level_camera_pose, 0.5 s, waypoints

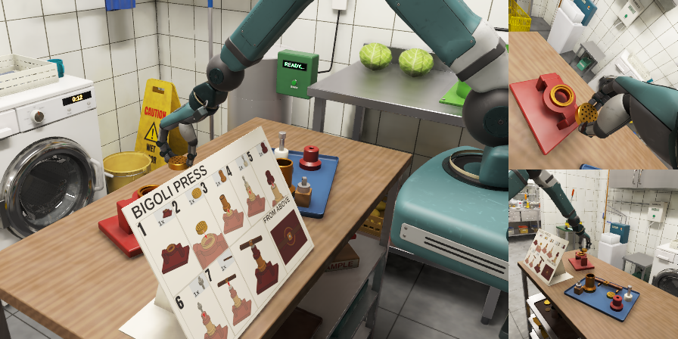R -157 456 980, 1 100 0, -90 1 44, 39, tips 15 19 125, 21 73 125, 4 72 125. Base. Camera 617, 1 44 90, 100 -3 0
R461614495501600500410501544039t500500500i500500500m500500500 B500500500

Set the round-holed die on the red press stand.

R446621485500600499407500536024t501520496i499487497m500493498 B500500501
